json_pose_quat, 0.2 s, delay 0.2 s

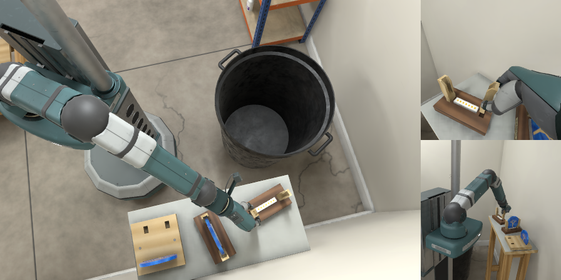R 103 738 996, -37 33 -87, 62 79 4, 9, tips 15 30 124, 15 65 125, 6 44 71. Base. Camera 180 625 1994, -24 -11 -97, -39 92 -1
{"arm": {"position": [0.103, 0.738, 0.996], "rotation": [0.235, -0.311, -0.915, -0.101], "gripper": 0.009, "thumb": [0.015, 0.030, 0.124], "index": [0.015, 0.065, 0.125], "middle": [0.006, 0.044, 0.071]}, "base": [0.000, 0.000, 0.000]}

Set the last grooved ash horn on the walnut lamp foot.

{"arm": {"position": [0.104, 0.738, 0.980], "rotation": [0.234, -0.312, -0.915, -0.104], "gripper": 0.000, "thumb": [0.015, 0.033, 0.124], "index": [0.015, 0.062, 0.124]}}
